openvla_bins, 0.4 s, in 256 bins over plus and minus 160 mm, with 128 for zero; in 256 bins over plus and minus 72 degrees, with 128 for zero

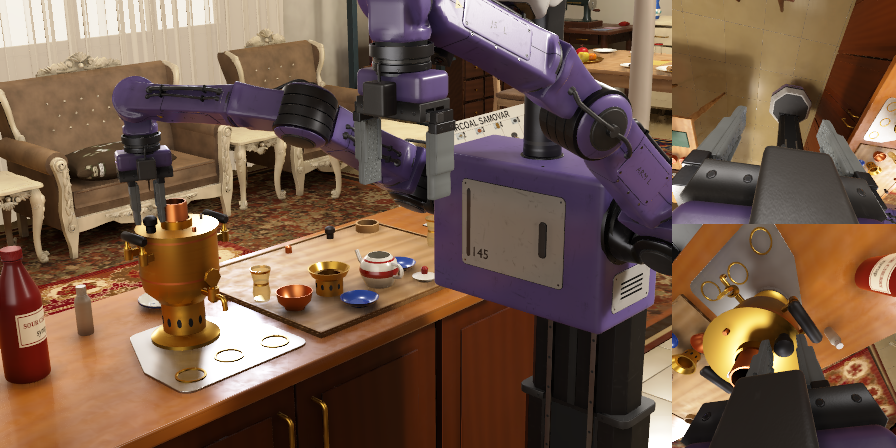R -339 -15 1766, 4 95 29, -95 13 -28, 32. L 75 -50 1087, 3 96 29, -69 -19 70, 94. Base. Camera 1684, -3 -96 -29

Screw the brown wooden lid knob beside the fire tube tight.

128 128 129 124 59 107 88 128 128 128 128 128 128 255 128 128 128
